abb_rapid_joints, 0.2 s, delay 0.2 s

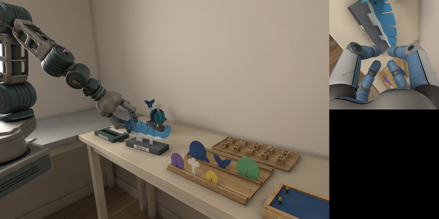R joints -34 119 6 135 -29 7 18, 393 -270 143, 52 -40 -76, -13 -91 39, 26, tips 0 -22 157, 23 0 157, 0 23 158, -23 0 157. Torso joints 576. Base. Camera -316 -695 383, 91 35 -24, 35 -94 -6
MoveAbsJ [-34.2,118.7,6.2,135.4,-28.6,6.9,18.4], vmax, fine, tool0;
g_MoveTo 26.3;
Set_thumb [0.0,-22.4,157.4];
Set_index [22.7,0.0,157.3];
Set_middle [0.0,23.0,157.7];
Set_ring [-23.1,0.0,157.1];
Set_torso [575.5];
Set_base [0.0,0.0,0.0];

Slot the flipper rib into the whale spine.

MoveAbsJ [-28.7,105.4,7.7,127.6,-13.7,10.6,38.8], vmax, fine, tool0;
g_MoveTo 26.7;
Set_thumb [0.0,-23.0,157.2];
Set_index [22.6,0.0,157.2];
Set_middle [0.0,23.7,157.0];
Set_ring [-23.0,0.0,157.1];
